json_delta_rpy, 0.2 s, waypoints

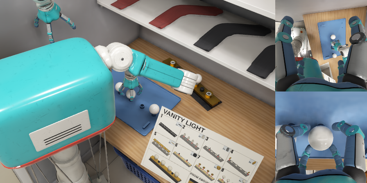R 169 -425 57, 0 0 -100, -91 42 0, 61, tips 0 -37 123, 38 0 123, 0 37 123, -37 0 123. L 272 -140 510, 32 -19 -93, 78 -50 37, 126, tips 0 73 123, 73 0 123, 0 -73 123, -73 0 123. Base. Camera -698 70 1157, 58 -36 -73, -51 -86 2

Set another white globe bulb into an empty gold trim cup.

{"right": {"position": {"x": 0.3, "y": -0.6, "z": 0.2}, "rotation": {"roll": 0.0, "pitch": 0.1, "yaw": 0.0}, "grip": 0.45, "thumb": {"thumb_x": 0.0, "thumb_y": 4.0, "thumb_z": 0.0}, "index": {"index_x": -4.0, "index_y": 0.0, "index_z": 0.0}, "middle": {"middle_x": 0.0, "middle_y": -4.0, "middle_z": 0.0}, "ring": {"ring_x": 4.0, "ring_y": 0.0, "ring_z": 0.0}}, "left": {"position": {"x": 0.2, "y": -0.1, "z": 0.0}, "rotation": {"roll": 0.0, "pitch": 0.1, "yaw": 0.0}}}
